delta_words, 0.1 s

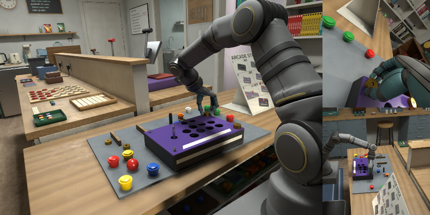R 158 278 752, -1 100 0, 98 1 18, 18, tips 13 23 105, 20 54 105, 5 54 105. Base. Camera 358, -2 31 95, 100 6 0

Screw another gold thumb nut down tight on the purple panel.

R up 1 tipnear 1 cw 26 tipright 1 close 15t501509498i499496499m500497499 B500500500
